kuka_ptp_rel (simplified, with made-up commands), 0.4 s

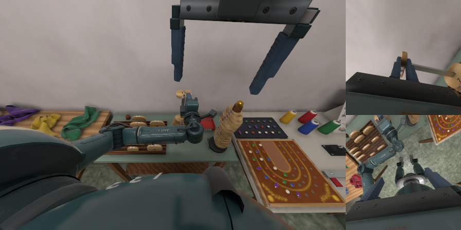R joints 134 13 -85 97 -45 98 -91, 288 15 1340, 0 0 -100, 0 -100 0, 110. L joints 44 19 -73 102 -44 -93 -7, 555 97 1091, 94 33 1, 1 0 -100, 13. Torso joints 503. Base. Head 18 46. Camera 106 25 1432, 66 22 -72, 32 -95 0

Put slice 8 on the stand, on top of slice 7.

L: PTP_REL {A1 -5.94, A2 -2.24, A3 -3.17, A4 -12.92, A5 -6.50, A6 5.10, A7 11.96}
L: GRIP(8.4)
